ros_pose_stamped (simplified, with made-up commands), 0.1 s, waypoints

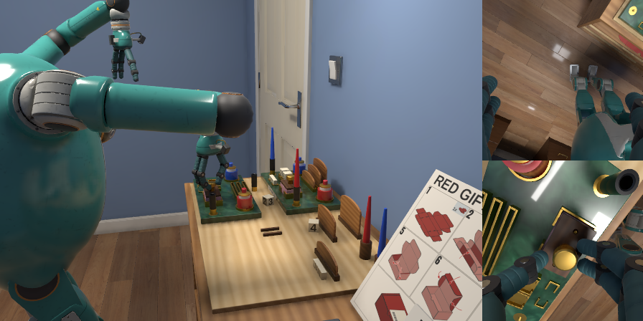R 421 -141 93, 0 0 -100, -100 -8 0, 29, tips 0 -23 146, 12 23 147, -12 23 147. L 358 254 383, 0 -1 -100, 0 -100 1, 126, tips 0 75 145, 12 -74 147, -12 -74 147. Base. Camera -181 -1047 507, 59 75 -31, 78 -62 -3
right_pose: {position: {x: 0.4213, y: -0.1412, z: 0.0934}, orientation: {x: 0.735, y: -0.678, z: -0.002, w: 0.000}}
right_gripper: {position: 0.0290}
right_thumb: {thumb_x: 0.0000, thumb_y: -0.0234, thumb_z: 0.1456}
right_index: {index_x: 0.0115, index_y: 0.0226, index_z: 0.1465}
right_middle: {middle_x: -0.0115, middle_y: 0.0228, middle_z: 0.1468}
left_pose: {position: {x: 0.3580, y: 0.2536, z: 0.3831}, orientation: {x: 1.000, y: 0.000, z: -0.002, w: 0.004}}
left_gripper: {position: 0.1261}
left_thumb: {thumb_x: 0.0000, thumb_y: 0.0751, thumb_z: 0.1454}
left_index: {index_x: 0.0115, index_y: -0.0741, index_z: 0.1465}
left_middle: {middle_x: -0.0115, middle_y: -0.0741, middle_z: 0.1465}
base: {forward: 0.0000, left: 0.0000, turn_left: 0.000}

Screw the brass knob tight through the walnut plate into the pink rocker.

right_pose: {position: {x: 0.4205, y: -0.1392, z: 0.0932}, orientation: {x: 0.950, y: -0.311, z: -0.001, w: -0.003}}
right_gripper: {position: 0.0296}
right_thumb: {thumb_x: 0.0000, thumb_y: -0.0225, thumb_z: 0.1455}
right_index: {index_x: 0.0115, index_y: 0.0222, index_z: 0.1464}
right_middle: {middle_x: -0.0115, middle_y: 0.0225, middle_z: 0.1468}
left_pose: {position: {x: 0.3577, y: 0.2534, z: 0.3823}, orientation: {x: 1.000, y: 0.001, z: 0.000, w: 0.000}}
base: {forward: 0.0002, left: 0.0005, turn_left: 0.000}
